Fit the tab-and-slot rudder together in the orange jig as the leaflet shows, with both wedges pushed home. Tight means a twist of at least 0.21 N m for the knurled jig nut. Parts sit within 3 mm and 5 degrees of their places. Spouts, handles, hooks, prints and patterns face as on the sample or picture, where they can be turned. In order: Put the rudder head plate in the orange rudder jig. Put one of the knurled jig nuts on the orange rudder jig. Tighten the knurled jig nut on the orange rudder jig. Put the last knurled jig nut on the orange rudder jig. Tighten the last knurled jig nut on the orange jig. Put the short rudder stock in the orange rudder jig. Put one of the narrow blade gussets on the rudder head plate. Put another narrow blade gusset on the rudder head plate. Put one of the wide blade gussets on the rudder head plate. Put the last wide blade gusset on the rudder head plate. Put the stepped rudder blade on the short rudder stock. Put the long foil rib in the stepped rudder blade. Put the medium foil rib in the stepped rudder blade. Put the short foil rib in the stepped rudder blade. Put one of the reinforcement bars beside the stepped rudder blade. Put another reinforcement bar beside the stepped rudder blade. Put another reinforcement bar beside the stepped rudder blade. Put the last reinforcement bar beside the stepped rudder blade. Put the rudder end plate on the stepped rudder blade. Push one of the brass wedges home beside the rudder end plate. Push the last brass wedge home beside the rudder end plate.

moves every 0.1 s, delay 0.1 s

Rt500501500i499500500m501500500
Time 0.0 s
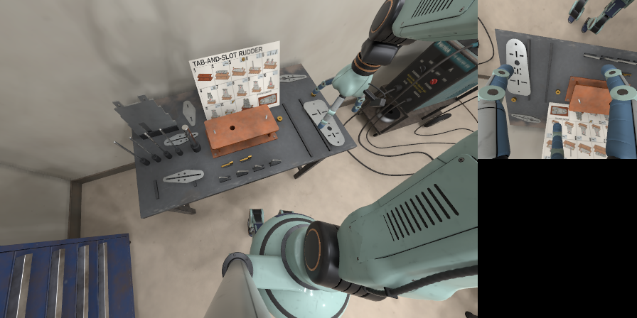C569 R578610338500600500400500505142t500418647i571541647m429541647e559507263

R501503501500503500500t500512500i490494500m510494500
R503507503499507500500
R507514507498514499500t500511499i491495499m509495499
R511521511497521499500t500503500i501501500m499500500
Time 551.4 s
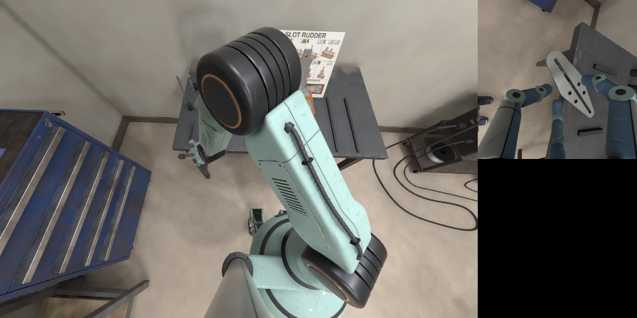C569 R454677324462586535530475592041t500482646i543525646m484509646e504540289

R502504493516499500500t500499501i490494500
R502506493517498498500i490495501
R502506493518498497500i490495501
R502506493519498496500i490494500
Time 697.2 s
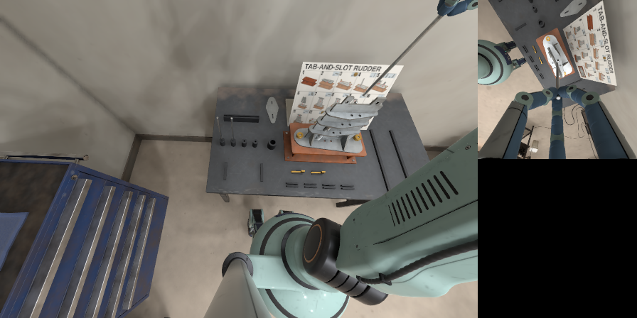C569 R600545342500600500585500552002t500493646i508505646m492504646e565509267

R514524500500504499500
R509519500500503500500
R505513500
R502508500
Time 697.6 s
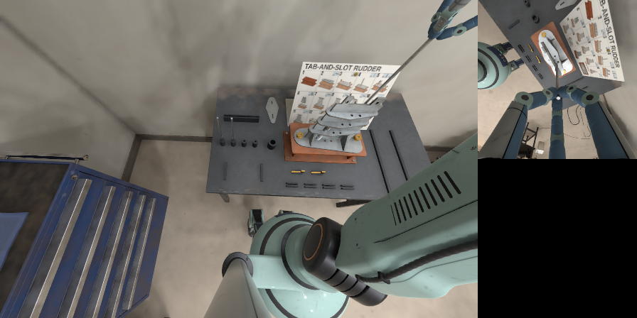C569 R606554342500600499588500547002t500493646i508505646m492504646e566509266

R500504501
R500502500
R500501500
hold
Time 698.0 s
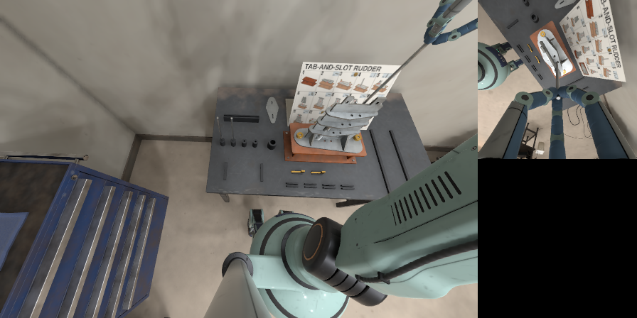C569 R606556342501600499588500547002t500493646i508505646m492504646e566509266

hold
R500501501
R499503502
R499504503i476488482m523488483
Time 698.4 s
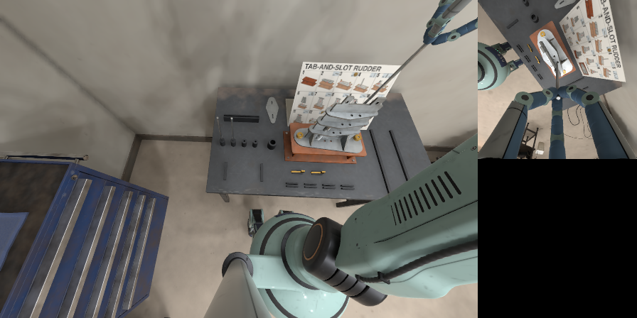C569 R606557342501600500588500547002t500493646i508505646m492504646e566509266

R500504503
R500505502
R500505501
R500505501
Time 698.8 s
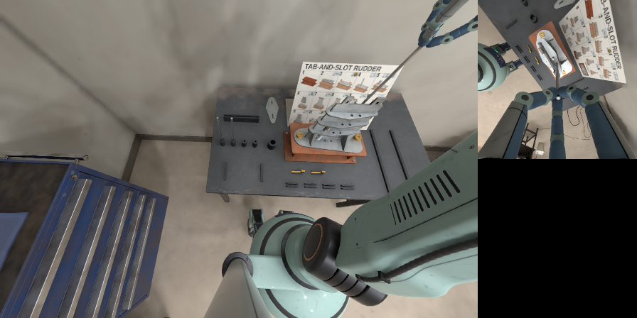C569 R606559343501600499588500547002t500493646i508505646m492505646e566509267

R500505500
R500505500
hold
hold
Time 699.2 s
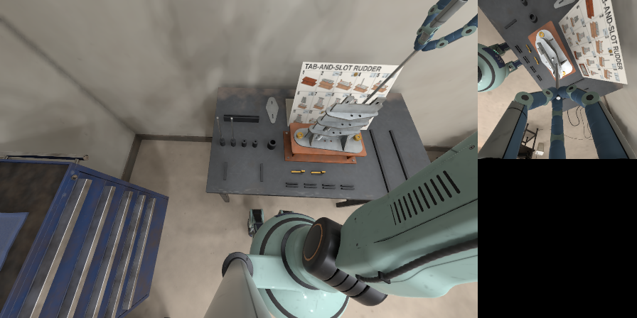C569 R606561343501600500588500547002t500493646i508505646m492505646e566509266

hold
hold
hold
R499507498500501500500t500515491i478489484m522489485
R499515497501502500500t500512493i481491487m519491488
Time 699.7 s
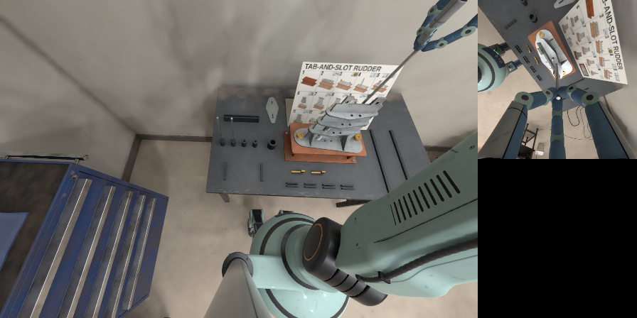C569 R606561343501600500588500547002t500493646i508505646m492505646e566509266

R500520498t500511495i483492489m517492490
R500523499t500509495i484493490m515493491
R500524500t500509496i485493491m514494492
R500524500t500508496i486494492
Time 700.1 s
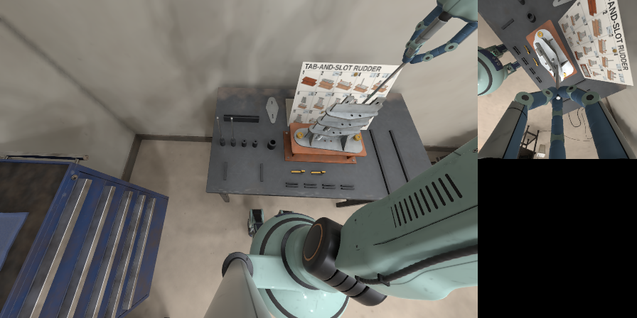C569 R606569342501600500589499546002t500492646i508505646m491505646e565509265

R500525500m513494492
R500524500i487494492m513494493
R500524500499500501500t500507496m512495493
R500523500497500501500i487495492
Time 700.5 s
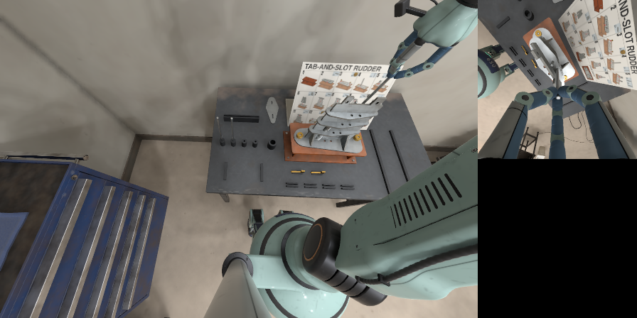C569 R606580342501600500589499546003t500492646i509505646m491505646e565509265

R501521501492500500500
R501517503487500500500
R500516504484500501500i488495493
R500517503482500501500
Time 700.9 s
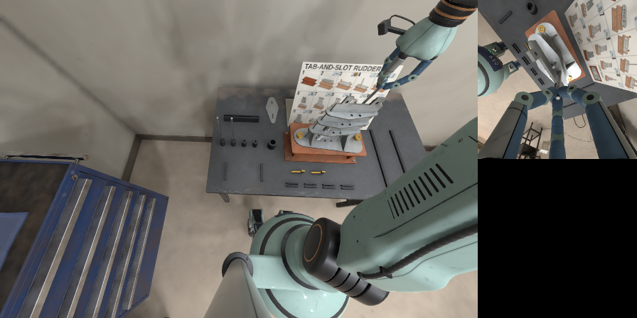C569 R606589343500599489589505546003t500492646i509505646m491505646e568512272

R500518503481500501500
R500518503482500501500
R500517502485500500500
R500515501488500500500
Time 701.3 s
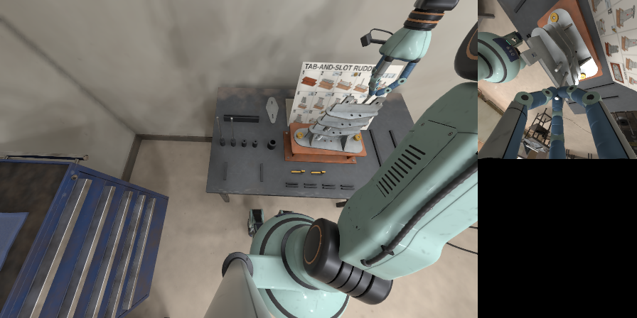C569 R606597343498593463589519542003t500492646i508505645m491505647e573523287

R500516501491500501500
R501516501494500501500i489496494
R500514500
R500512499
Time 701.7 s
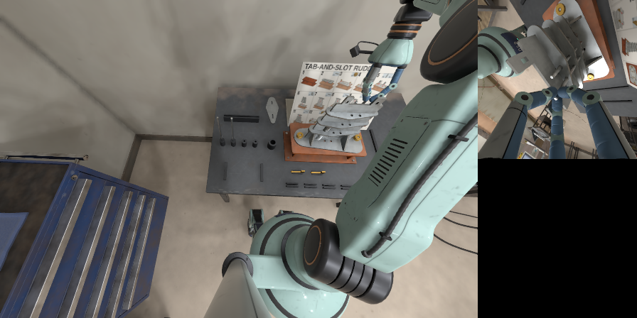C569 R606603343498587450589525539004t500492646i508505645m490506647e575530295

R500510499t500506497i491497496m512494493
R500507500t500505498i493498497m510495494
R500504500
hold
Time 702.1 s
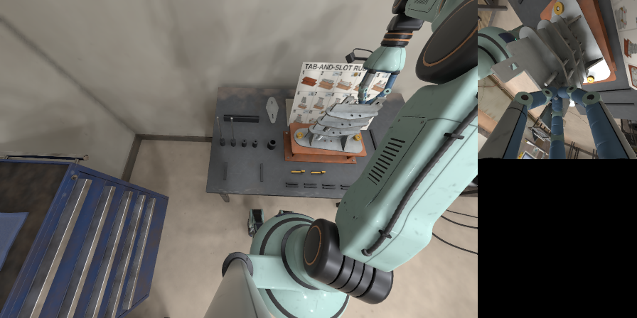C569 R606608343498587450589525539004t500491647i508505645m490506647e576531296

Ri493499498m511494494
hold
Rt500504498i495499498m508495495
Rt500501499i498500499m503498498
Rt500499500i501501500m499501500
Rt500497500i503502500m497502500
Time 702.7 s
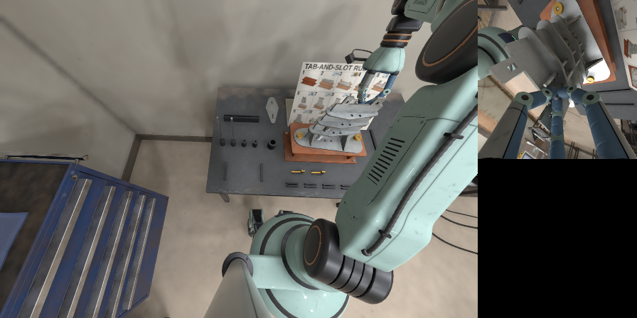C569 R606608343498587450588525539005t500491647i508505646m489506647e576531296

Rt500495500i505503500m495503500
Rt500493500i507504501
Rt500495500i504502501m495502500
R500500500501500500500
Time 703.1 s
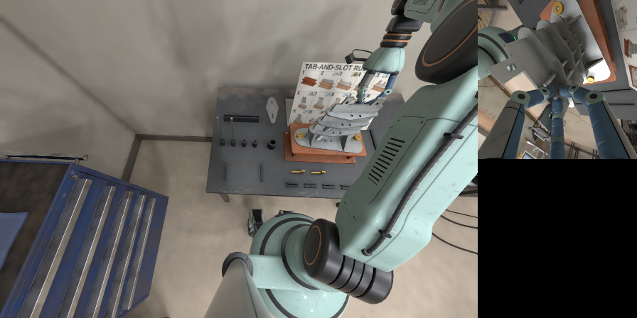C569 R606608343498586450588525539014t500486647i512507646m486509647e576531296

Rm497501500
Rt500499500
Rm498500500
Rm499499500
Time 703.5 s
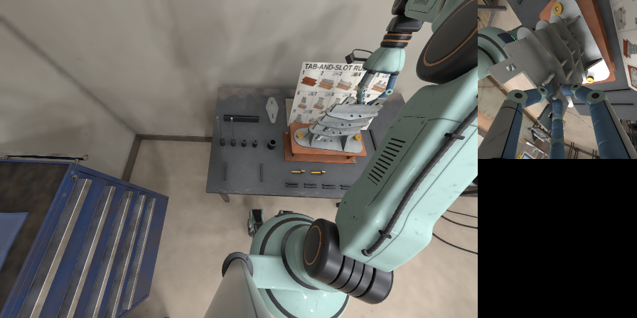C569 R606608343498587451588525539018t500484647i514508646m484510647e576531296

R500499501
R500492503t500499500m500499500
R500485504m501499500
R500483504m503499500
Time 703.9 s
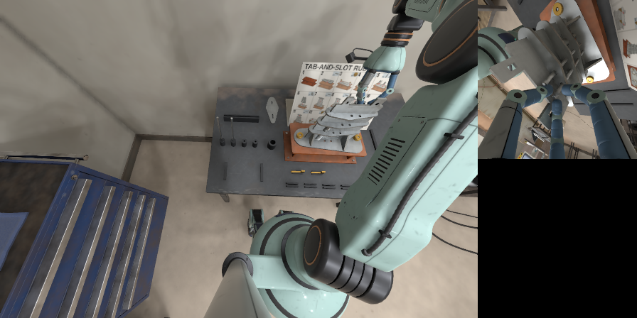C569 R606607344497587450588525539019t500483647i514508646m483509646e576531296

R500486503
R500492502t500501500
hold
hold
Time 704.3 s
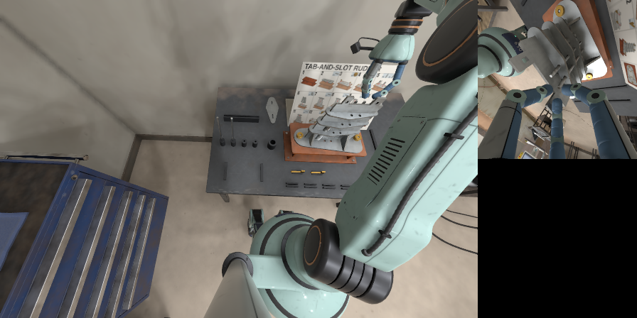C569 R606601345498587451589525539017t500483647i514508646m485508646e576531296

hold
R498491500500499500500t500499500i501501500m499501500
R493484501501497501500
R477491505503490505500
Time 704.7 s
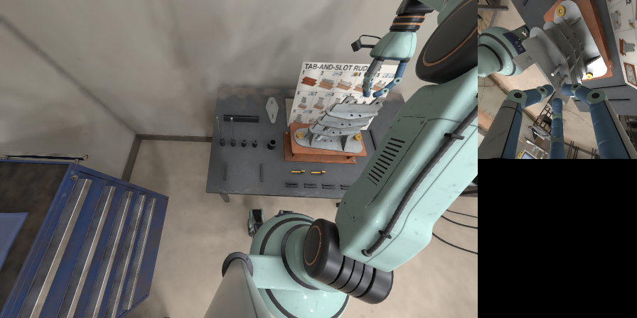C569 R605598345498587451588525540017t500484647i515508646m486508646e575531296

R459503509506482509500
R446510512507476512500
R441511513508473512500
R440512513509472512500
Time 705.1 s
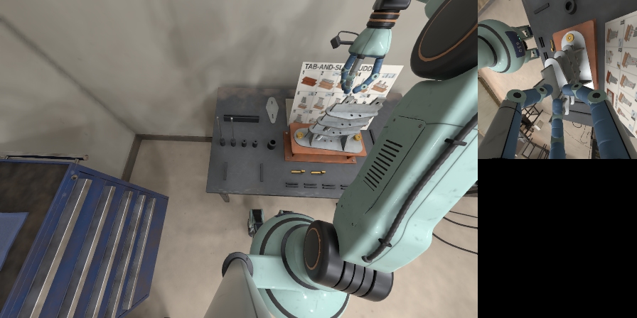C569 R587600350499591458569532566019t500483647i515509646m485509646e568526293

R439512513509472512500
R440512512509472511500
R439513510509471510500
R439513503509470509500
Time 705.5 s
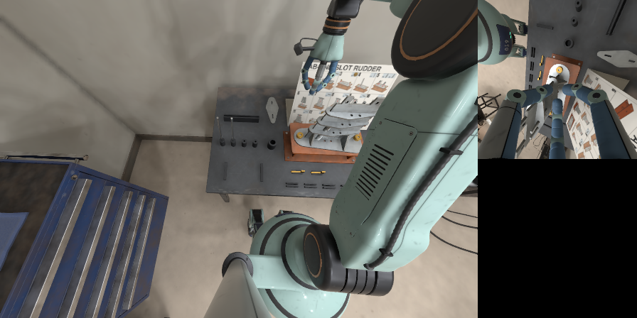C569 R560606355500595469529529591019t500483647i515509646m485509646e558523291

R438513496509470508500
R438512489509470507500
R441512484508470507500
R441512481508470506500
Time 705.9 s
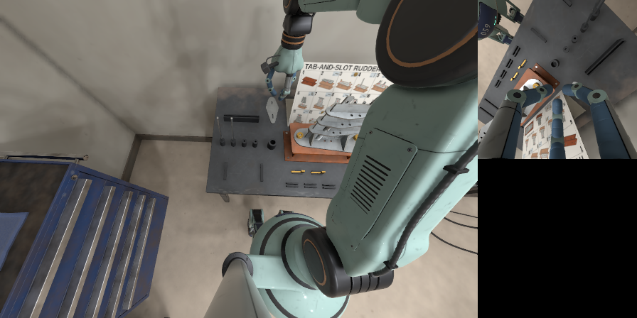C569 R534611353501598482482518597019t500483647i515509646m485509646e548519285

R441512481508470504500
R443511482508471503500
R445511483508472503500
R453510485506476502500
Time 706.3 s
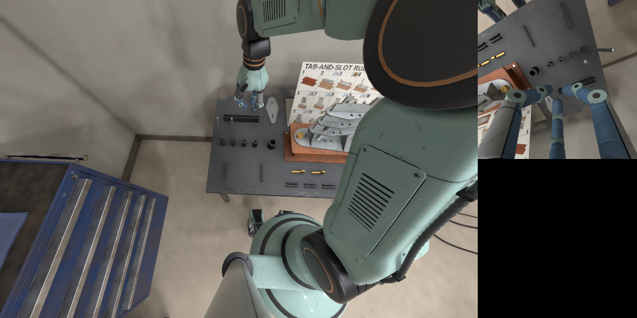C569 R508617345501600494440505580019t500483647i515509646m485509646e541515278

R463509489505481501500
R478512494503489501500
R491514498501495501500
R498510499
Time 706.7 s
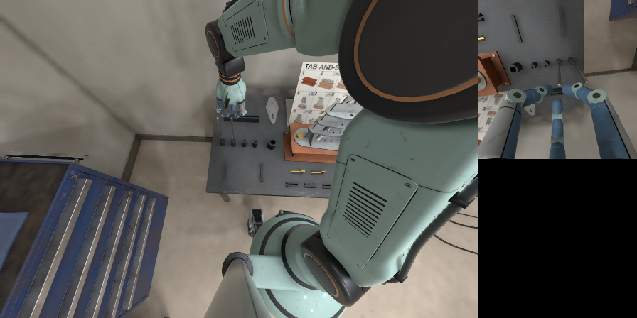C569 R494621341501600500423500563019t500483647i515509646m485509646e535515276

hold
hold
hold
R500508502
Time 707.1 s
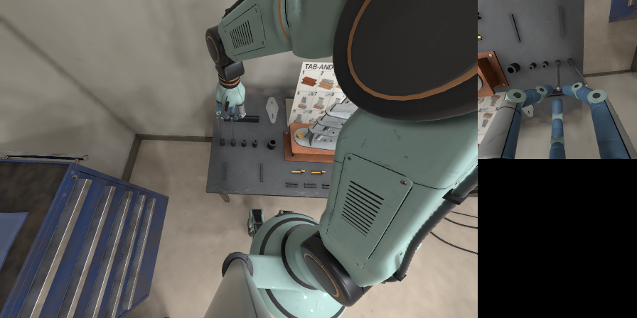C569 R494623341500600500422500563019t500483647i515509646m485509646e534516277

R500515503
R499517503
R499514502
R500509501
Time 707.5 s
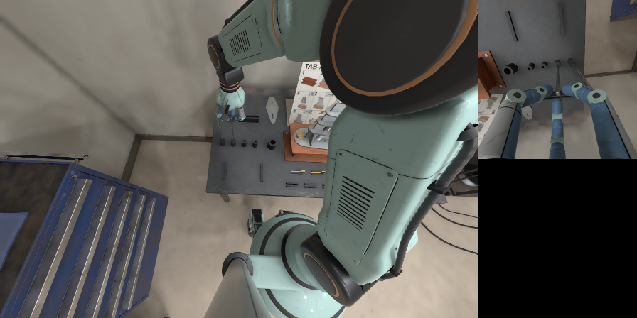C569 R494629342500600500422500563019t500483647i515509646m485509646e533518280

hold
hold
hold
Rt500505500i496498500m504497500
hold
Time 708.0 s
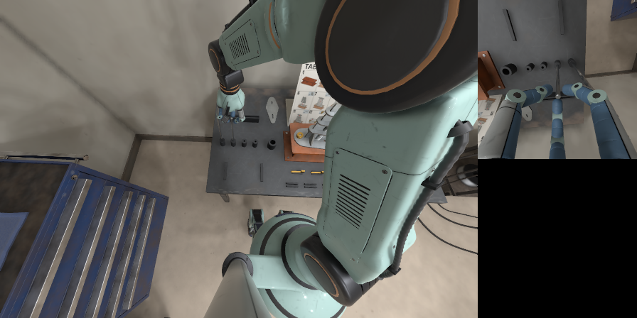C569 R494630342500600500422500563019t500483647i515509646m485509646e532518281

Rt500505500i496498500
Rt500505500i496497500m504498500
Rt500505500i496497500m504498500
Rt500505500i496497500m504498500
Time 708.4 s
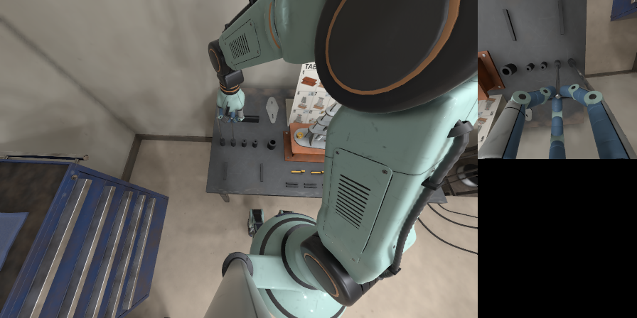C569 R494630342500600500422500563008t500489647i511506647m489506647e532518281

Rt500501500i499500500
Rt500503498i495497497m505497497
Rt500506496i491495494m509495494
Rt500509495i488493493m511494493
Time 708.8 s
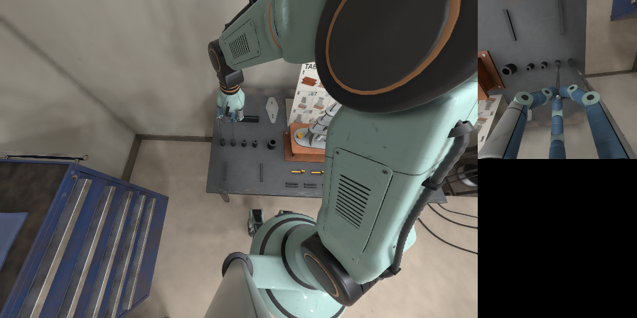C569 R494630342500600500422500563005t500491647i510506647m491505647e532518281

hold
hold
R500494500t500513493i484491489m516491489
R500488500t500518489i478487484m522488484
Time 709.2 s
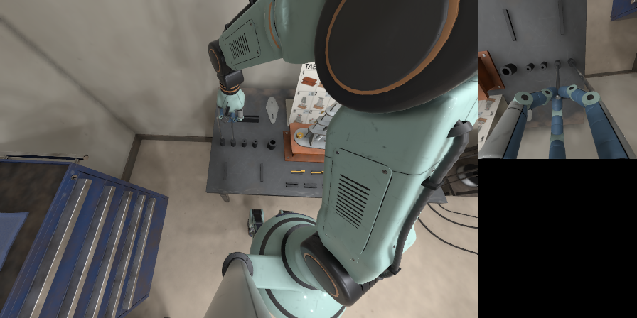C569 R494630342500600500422500563003t500492646i509505646m491505646e532518281

R500481499i477487483m522487483
R501475499
R504467498500501500500m522488483
R507461498500502500500
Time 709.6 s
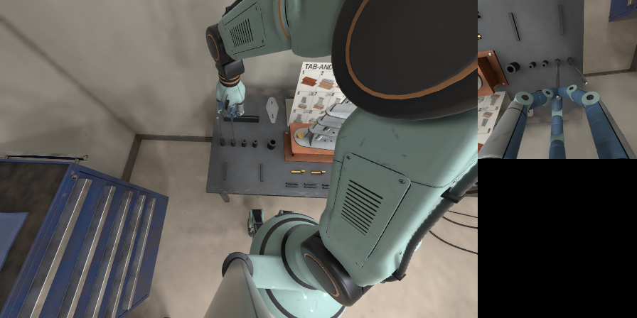C569 R494621342500600500422500563002t500493646i508505646m492504646e534516277

R513457496500504500500
R519456493499505500500
R526457490499507500500
R533458488500509500500
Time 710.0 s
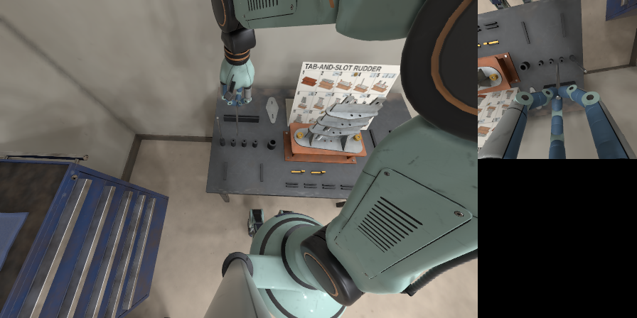C569 R501602339500600500427500568002t500493646i508505646m492504646e540511269

R539461485500511500500
R543464484499512499500
R546465484499513499500
R548466485500514499500
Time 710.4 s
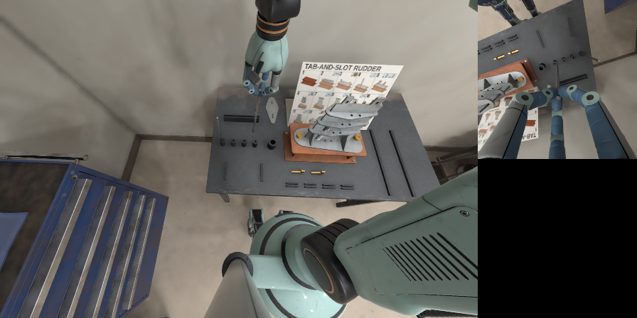C569 R518585333499600500439499579002t500493646i508505646m492504646e549505255

R549468486500514499500
R551470488499513500500
R552472492499513500500
R553474496499514499500
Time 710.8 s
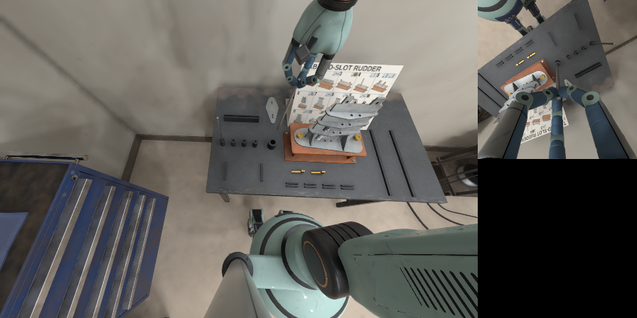C569 R540572328499600500456499590002t500493646i508505646m492504646e555502242

R556477500500514499500
R556480504500514499500
R557482507499514499500
R557485510499513499500
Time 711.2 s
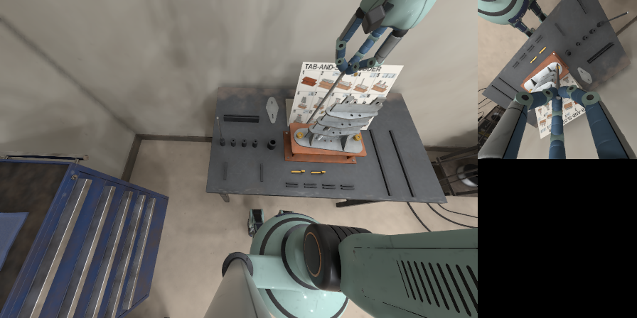C569 R564562328499600500476499597002t500493646i508505646m492504646e554502240

R555488511500512499500
R552490511500512498500
R545492510500510499500
R537495509500508499500
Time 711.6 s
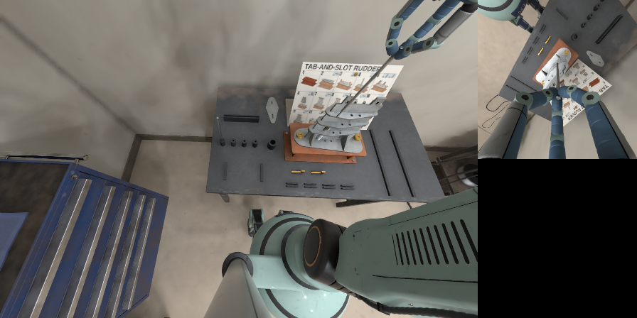C569 R587556332499600500494500600002t500493646i508505646m492504646e556503249

R528498507500506499500m522489484
R520500505500505499500
R512502502
R506502501500502499500
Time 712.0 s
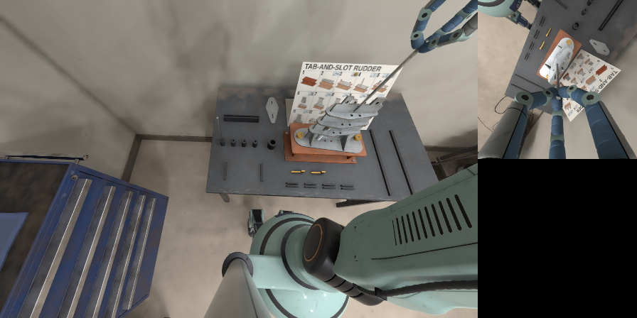C569 R598555334499600500503500600002t500493646i508505646m492505646e560505256

R503502501
hold
hold
hold
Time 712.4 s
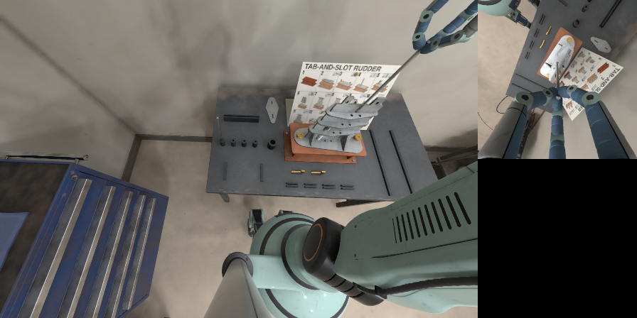C569 R599556335500600500504500600002t500493646i509505646m492505646e561506257

hold
R499502500
R498504500
R498505499
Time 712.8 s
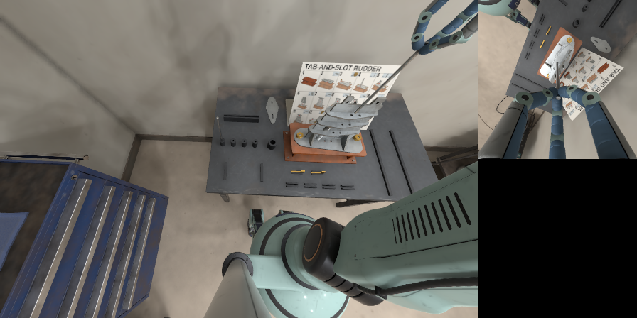C569 R599557335500600500504500600002t500493646i509505646m492505646e561506257

R498505499
R498506500
R499506500
R499505500
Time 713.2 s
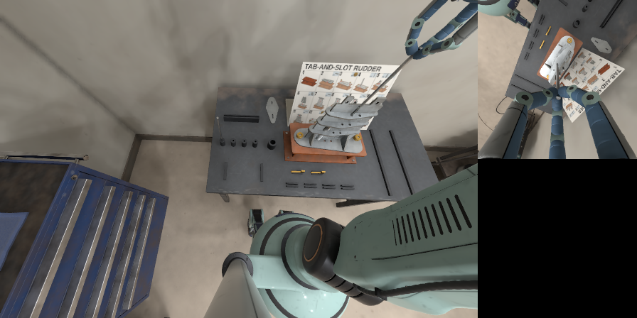C569 R598559334500600500504500600002t500493646i509505646m492505646e560505256

R500505500
R500503500
R500501500
hold
